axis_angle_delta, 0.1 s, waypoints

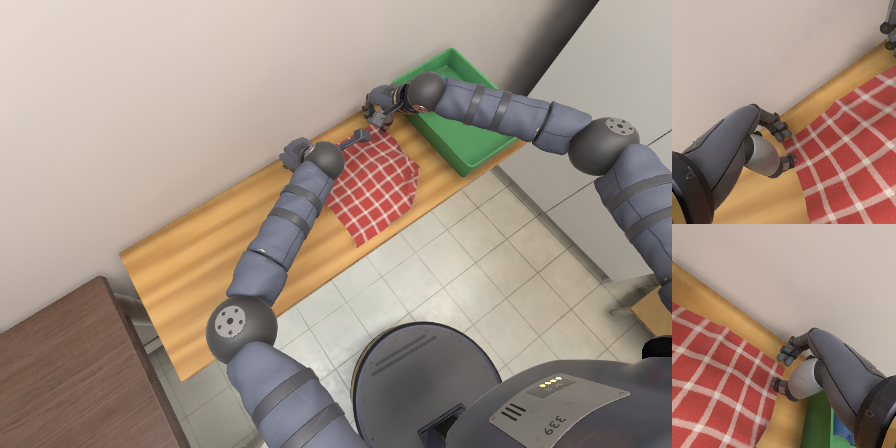R 729 -152 27, -1 0 -100, 99 12 -1, 26, tips 15 27 124, 23 68 125, 6 67 125, -10 41 66, -21 39 60. L 694 62 27, 0 0 -100, -99 -11 0, 26, tips 15 -26 124, 24 -68 126, 6 -68 125, -10 -40 67, -22 -39 60. Base. Camera 303 191 751, 31 -16 -94, -48 -88 -1

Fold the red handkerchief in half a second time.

right position: -3.8 -0.5 2.2; rotation: 0.04 -0.44 -0.90 2.1; gripper: 2.6; thumb: 0.0 0.0 0.0; index: 0.0 -0.1 0.0; middle: 0.0 0.0 0.0; ring: 0.0 0.0 0.0; little: 0.0 0.0 0.0
left position: -3.5 -0.5 2.2; rotation: 0.28 -0.96 0.04 0.4; gripper: 2.6; thumb: 0.0 0.0 0.0; index: 0.1 0.0 -0.1; middle: 0.0 0.0 -0.1; ring: 0.0 0.0 0.0; little: 0.1 0.0 -0.1
base: 0.0 0.0 0.0
